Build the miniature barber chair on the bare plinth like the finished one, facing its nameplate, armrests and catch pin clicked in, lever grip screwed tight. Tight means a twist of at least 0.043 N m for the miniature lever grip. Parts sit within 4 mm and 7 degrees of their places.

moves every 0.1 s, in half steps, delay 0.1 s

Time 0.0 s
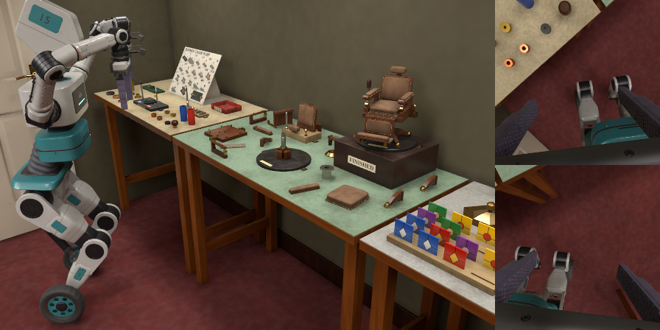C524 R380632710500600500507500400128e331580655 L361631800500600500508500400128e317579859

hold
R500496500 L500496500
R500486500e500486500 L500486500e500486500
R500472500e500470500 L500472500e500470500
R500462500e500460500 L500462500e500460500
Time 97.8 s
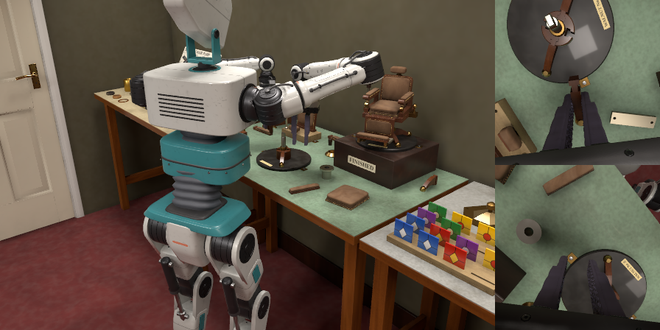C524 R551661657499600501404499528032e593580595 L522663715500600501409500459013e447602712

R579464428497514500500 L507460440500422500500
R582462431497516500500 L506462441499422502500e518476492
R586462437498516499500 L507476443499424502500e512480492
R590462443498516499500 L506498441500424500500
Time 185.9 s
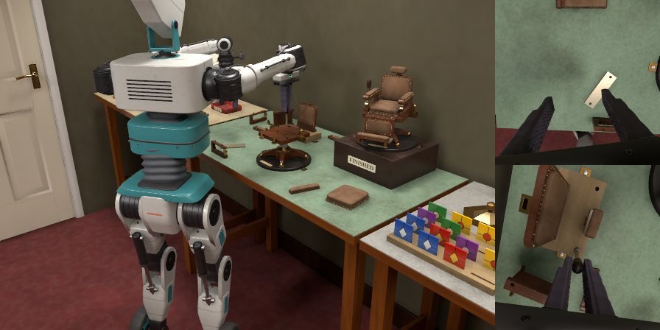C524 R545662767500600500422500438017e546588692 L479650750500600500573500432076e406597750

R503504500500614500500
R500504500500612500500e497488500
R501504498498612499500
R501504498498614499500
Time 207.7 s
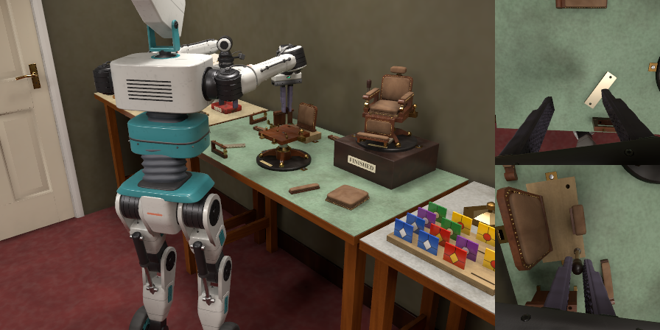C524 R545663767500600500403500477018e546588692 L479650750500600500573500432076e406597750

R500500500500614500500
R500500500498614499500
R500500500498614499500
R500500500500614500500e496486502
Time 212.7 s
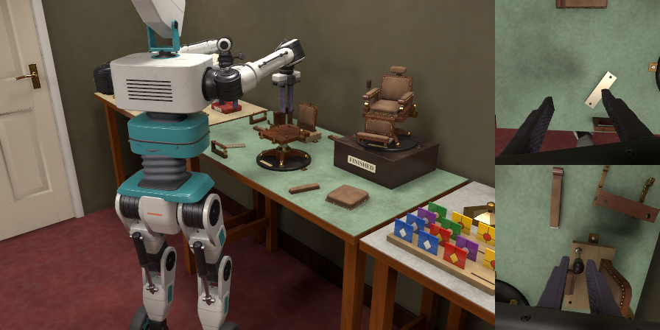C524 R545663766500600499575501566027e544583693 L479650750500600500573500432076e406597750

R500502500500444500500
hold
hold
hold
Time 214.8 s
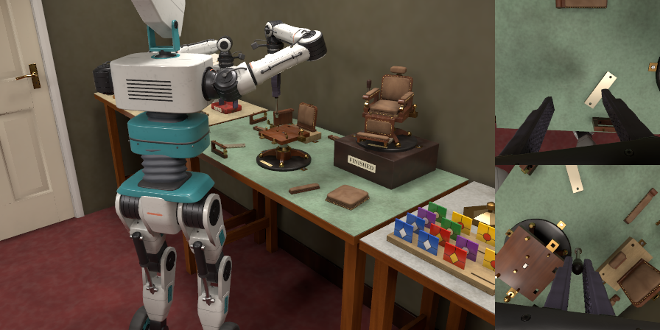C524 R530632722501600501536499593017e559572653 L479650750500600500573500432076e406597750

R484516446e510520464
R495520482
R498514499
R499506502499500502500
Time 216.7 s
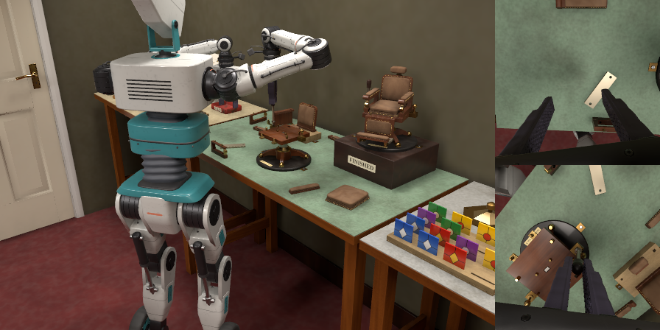C524 R527637711500600500533500595017e561577645 L479650750500600500573500432076e406597750

R500512500
R502512501
R500510500
R500510500
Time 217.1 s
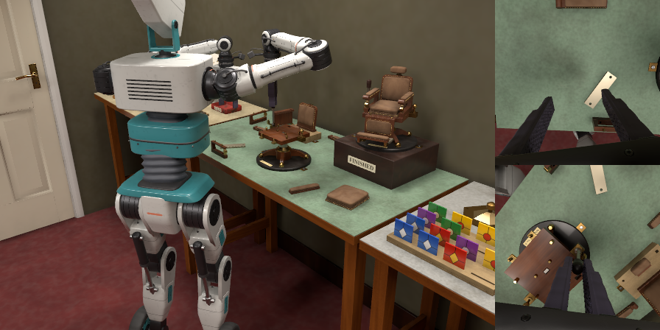C524 R527639711500600499533501595017e562578645 L479650750500600500573500432076e406597750

R499508502
R499504502
hold
hold
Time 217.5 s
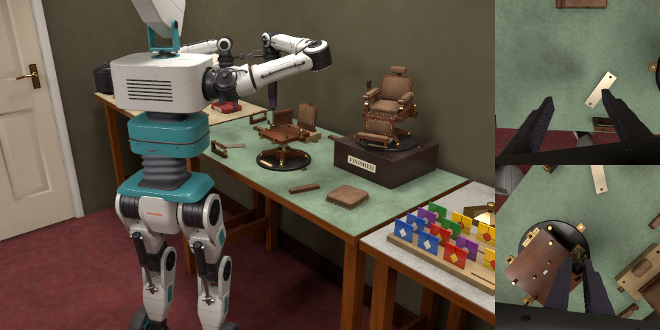C524 R527641711500600499533500595017e562578645 L479650750500600500573500432076e406597750

R500502500502500501519
hold
hold
hold
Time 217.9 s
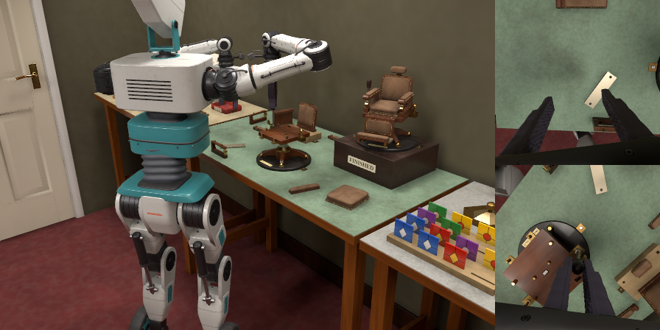C524 R527641711500600500533500594017e562578645 L479650750500600500573500432076e406597750

hold
hold
hold
hold
R500488500 L476494509500500500494
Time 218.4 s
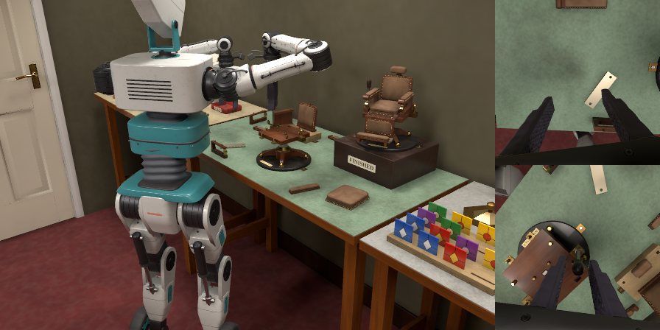C524 R527641711500600500533500595036e562578645 L479650750500600500573500432076e406597750

R500474500 L450488518500500500485
R499462502 L423484528e424480526
R494456500498494499500 L407482533500500500487e408474526
R474462499500468500500 L399482537e405486521
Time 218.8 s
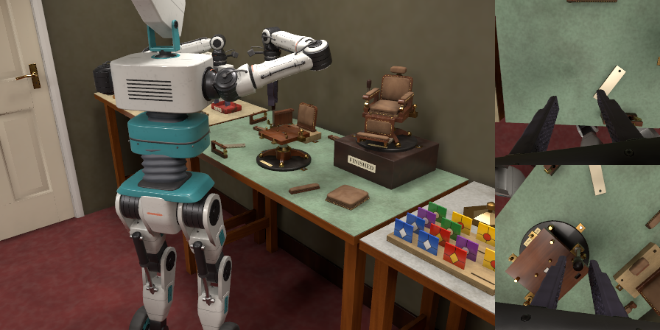C524 R527636711500600500533500595036e561577645 L470648754500600500573500432061e396595754

R453476499500438500500 L398488535499500502490e399490513
R443504498500424500500 L396492537e400490505
R440530498500422500500 L396498537499500502492
R439546497500422500500e494492534 L399508537
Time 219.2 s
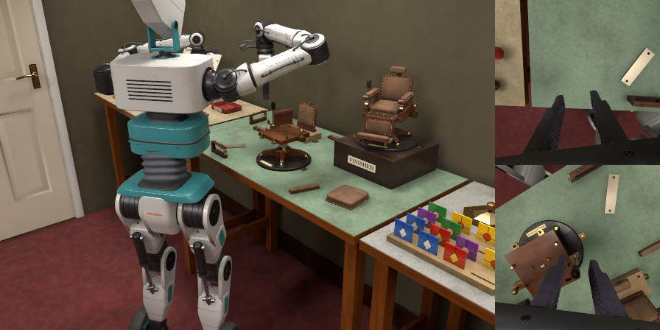C524 R518631711500600500494500600036e560573649 L447645762500600500573500432041e374592757

R439550497500422500497e493494539 L399514537
R440552498499424502500e490498545 L399522537
R440552498499424502500e489502549 L400528535
R440552498502422501500e487504552 L403532535
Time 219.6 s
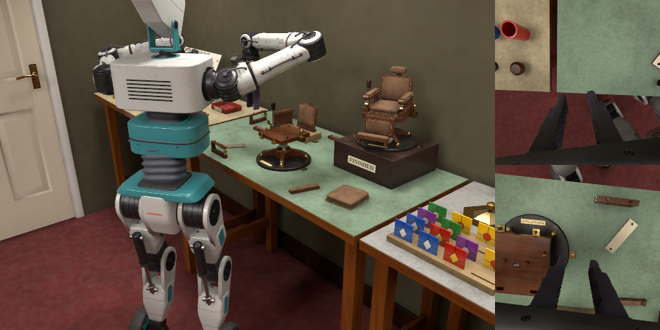C524 R505642711501600500439501579034e558572658 L425648771500600500573500432033e353595755

R439552497502422501500e483506556 L407532533
R440550498502422501500e479508561 L424528526
R440550498499422502500e475510566 L446520519
R440552498499422502500e471514567 L472510510
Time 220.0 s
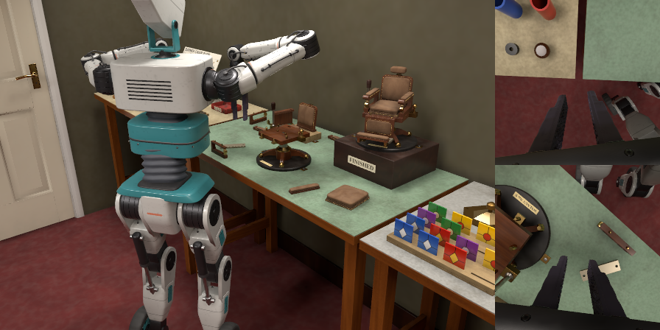C524 R492653710501600500405501531033e554573671 L405654778500600499573500432033e337599749

R440552498502424501500e466518566
R440552498502424501500e462520568
R443552498500426503500e458524564
R453544499499438502500
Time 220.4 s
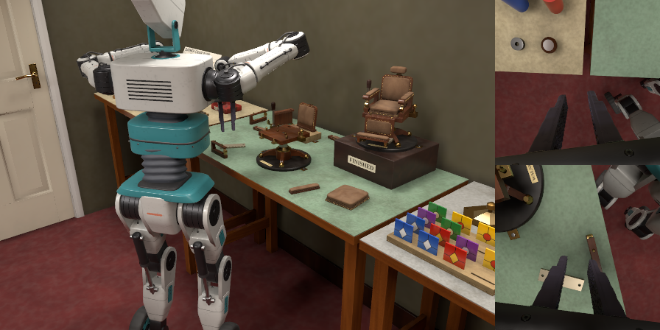C524 R478665710501600500404501473033e546576687 L402656779500600500573500432033e335599748

R466532499502456501500
R482518500502478501500
hold
hold
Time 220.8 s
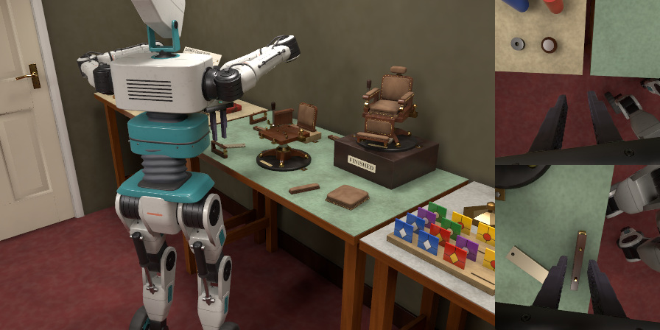C524 R471673710500600500419500441033e540580696 L402656779500600500573500432033e335599748

hold
R500510500
R497522500502502501500
R497538500
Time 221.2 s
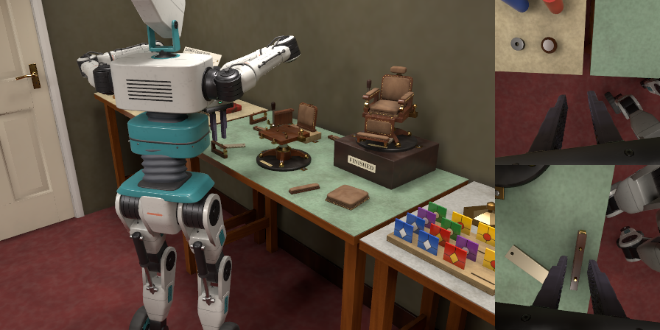C524 R471673710500600500419500442033e540581696 L402656779500600500573500432033e335599748

R500550500500502500500
R500550500
R500544500
R500534500
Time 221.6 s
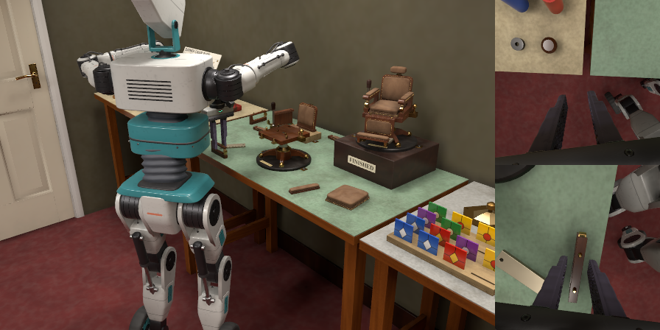C524 R470683710500600500418500443033e539587699 L402656779500600500573500432033e335599748

R500524500
R500514500
R500506500
R500502500
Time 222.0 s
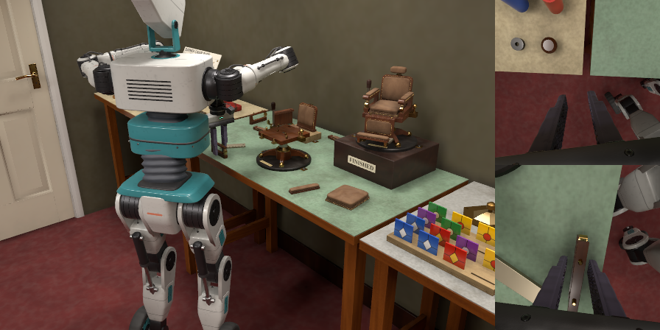C524 R470689710500600500418500443033e539591700 L402656779500600500573500432033e335599748

hold
hold
R500500500500500500467
hold
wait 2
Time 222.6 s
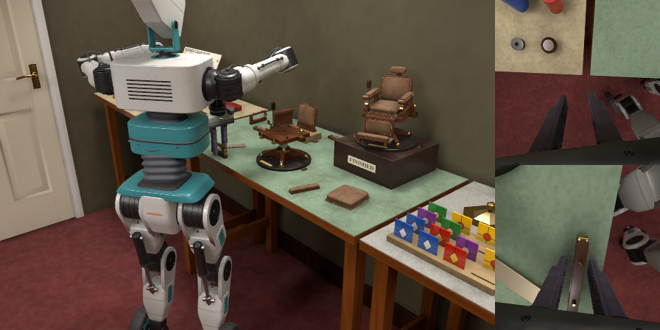C524 R470689710500600500418500443030e538591700 L402656779500600500573500432033e335599748

hold
hold
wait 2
R500486500e498484499
R500470500
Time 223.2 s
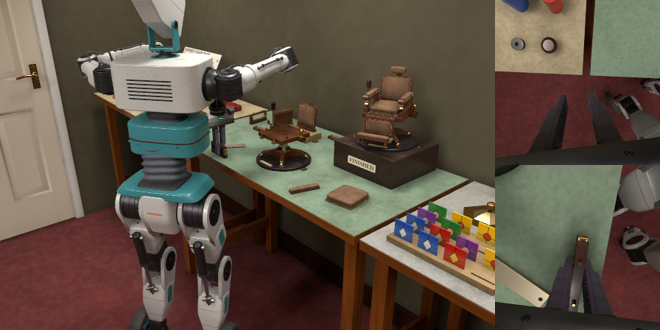C524 R470689710500600500418500443015e538591700 L402656779500600500573500432033e335599748

R500464500
R500468500
R500480500
hold
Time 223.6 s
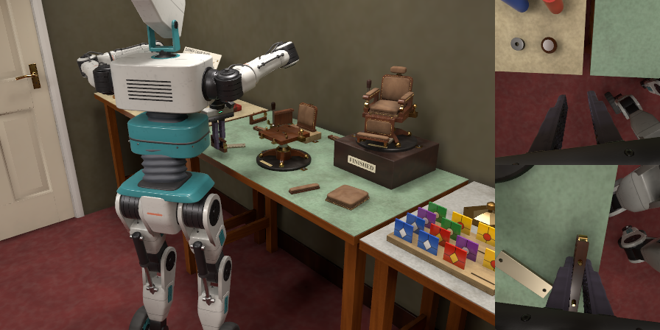C524 R470682710500600501418500443015e539586698 L402656779500600500573500432033e335599748

hold
hold
B500500498
B500500492
B500500483
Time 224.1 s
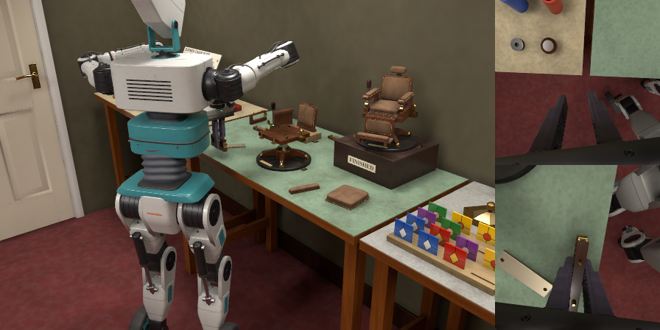C524 R471682710500600500418500443015e539586698 L403656779500600500573500432033e335599748

B500500473
R501500498 L503500500 B500500464
B500500456
L502500501 B500500448
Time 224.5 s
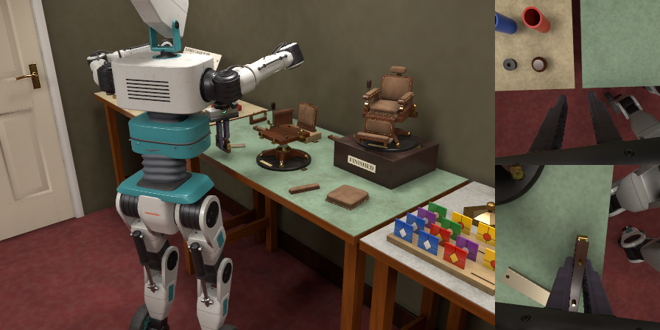C524 R476682705500600500413500451015e543586689 L415656781500600500566500425033e343599755

B500500441
B500500436
L501500498 B500500431
R501500498 B500500426
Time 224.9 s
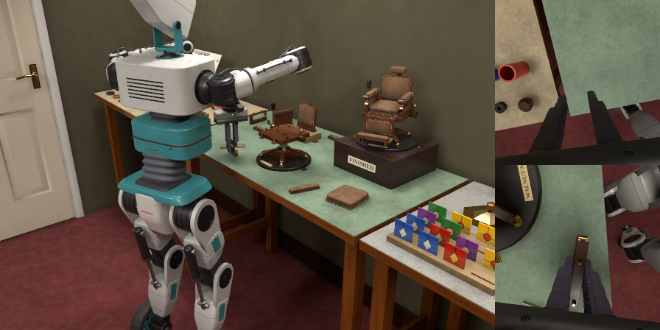C524 R485682695500600501405500468015e548586668 L439656781499600500551500414033e363599768

B500500423
B500500421
B500500420
B500500420
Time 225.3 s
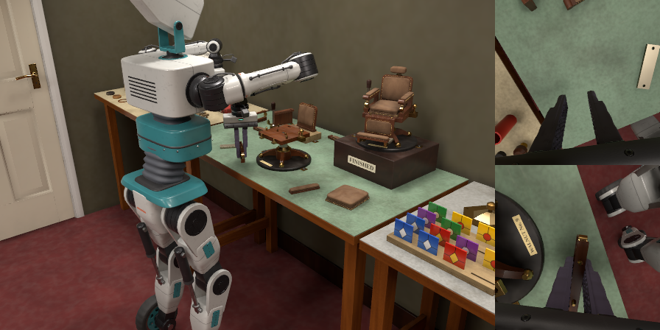C524 R495682679500600501400500491015e549586639 L470656774499600500530500404033e392599779

B500500421
B500500423
B500500427
B500500431
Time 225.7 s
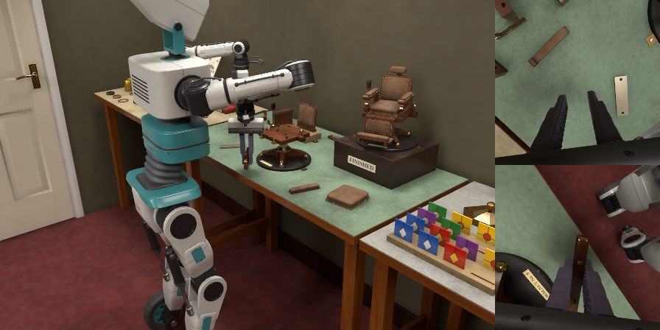C524 R500682662500600501401500515015e543586609 L499656759499600500506500400033e425599783

B500500437
B500500443
B500500450
B500500457
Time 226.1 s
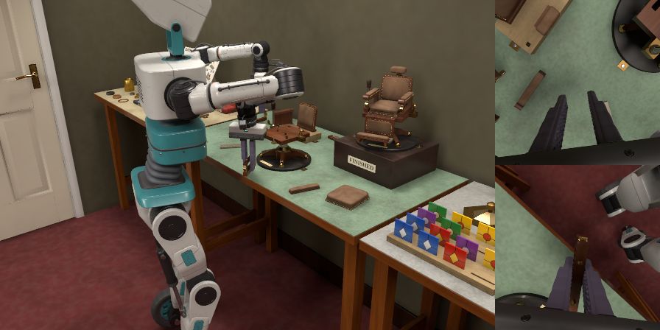C524 R501682648500600501406500533015e533586587 L518656744499600500487500401033e451599781

B500500465
R500498503 L499500502 B500500474
B500500483
L497500503
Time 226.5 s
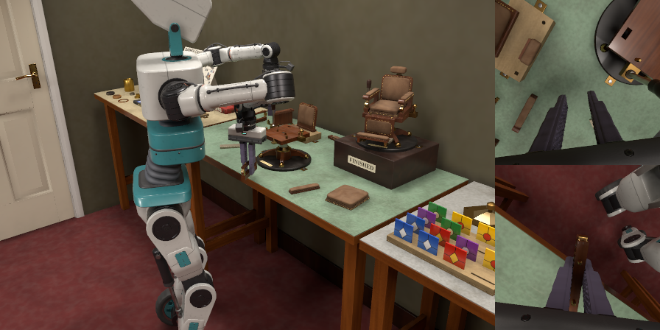C524 R501681641500600501409500542015e525586576 L527656734499600500478500403033e465599777

L499500502
hold
hold
hold
R511480509500504500500 L496498526500492500500
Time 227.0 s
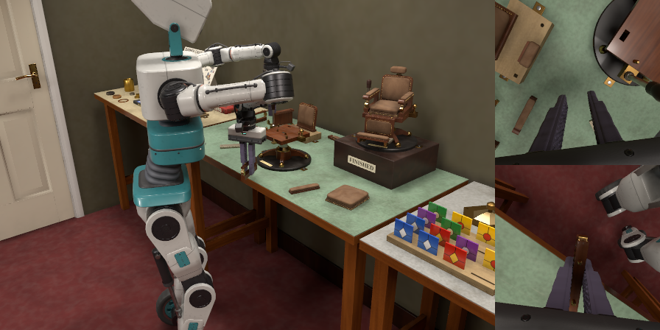C524 R501681641500600501410500543015e524586575 L527656734500600500477500403033e467599777

R523460520500508500500 L491496553500482500500
R536440529500512500500 L487494582500472500500
R544428535500514500500 L484494600500466500500
R547422538500516500500 L483498607500464500500
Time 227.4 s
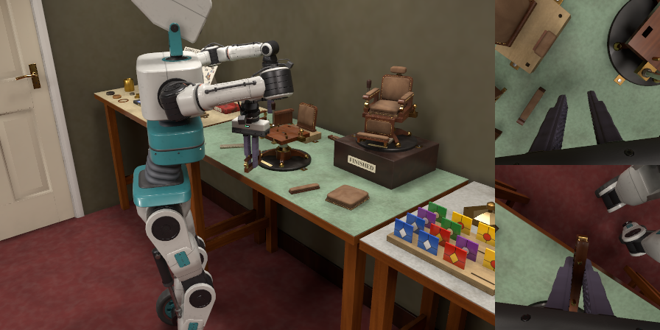C524 R505674644500600501412500548015e524582575 L525655745500600500489500401033e461599780

R548424539500516500500 L483502607500464500500
R552428540500518500500 L483508607500464500500
R558434546500520500500 L483514605502464501500e461496514
R564448551500522500500 L483522605503464500500
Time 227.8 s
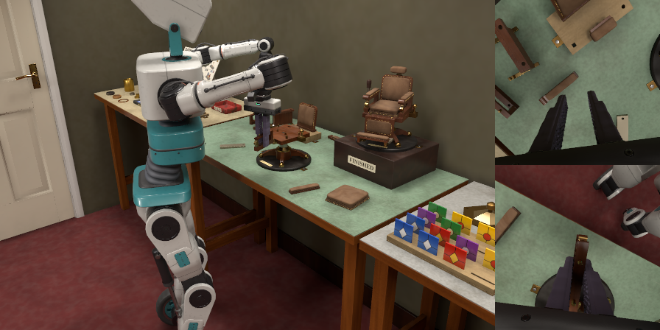C524 R516657653500600501419500559015e523575579 L522655768500600499517499401033e450600785

R569460555500522497500e499482552 L486528604501464498500
R573468559500524497500e500488558 L484534603500466500500
R575478560501526498500e501500562 L484538600502466501500
R575500557501526498500e502512565 L486542599503466500500
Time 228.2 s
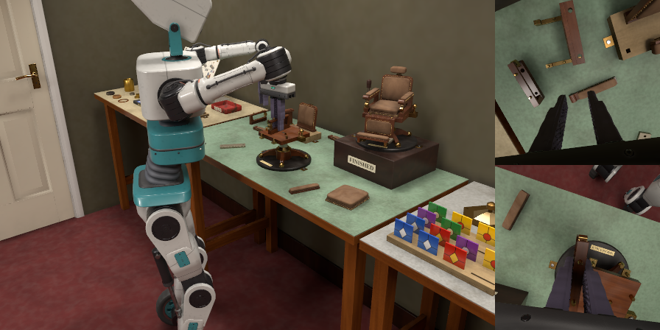C524 R531647664500600500430500572015e523572590 L519661791499600499543499410033e444600786

R569518552501522498500 L485544593503470500500
R543528532501514498500 L488538575501476498500
R515530510 L494528553501482498500
R501524498 L496514526
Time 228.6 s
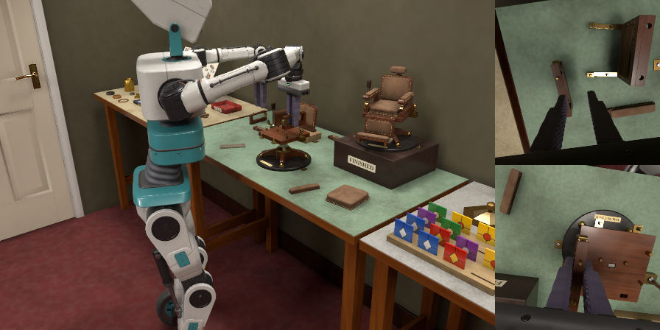C524 R545649675499600500443499582015e523576603 L516670811499600499562500422033e445603786

R500518497 L499502507503498500500
R500510500 L500500500
hold
hold
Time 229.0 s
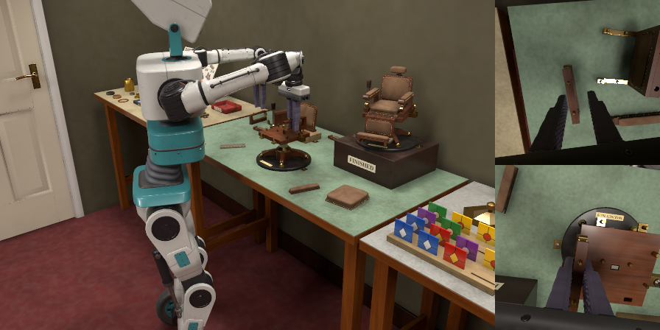C524 R545653675500600501443499582015e524577602 L515672814500600500565500424033e446603786

hold
R501502508498498499500
R500504516
R497502513
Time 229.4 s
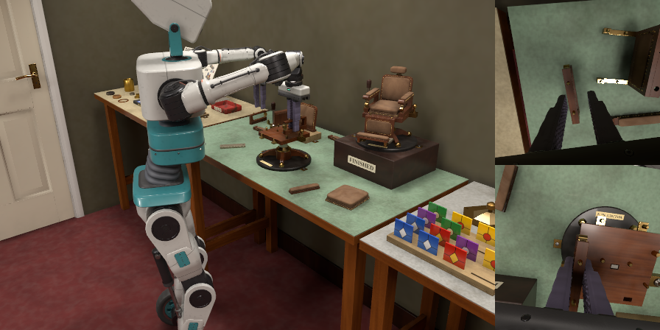C524 R545654676501600500442500582015e524577603 L515672814500600501565501424033e446603786

R499500504
hold
hold
hold
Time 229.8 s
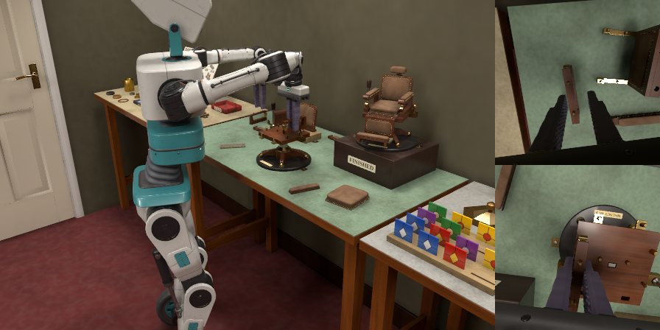C524 R545654677501600500442500581015e524578605 L515672814500600501565501424033e446603786

R499504502502498501500
R499508502
R500510500
R500512500
R500510500
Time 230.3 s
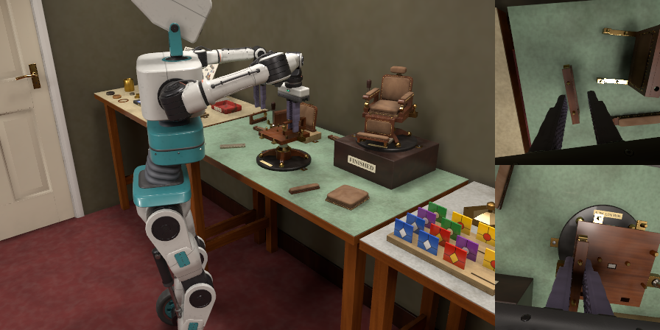C524 R545655677500600501441499581015e524579605 L515672814500600500565501424033e446603786

R500510500
R500514500
R499516502
R499500502
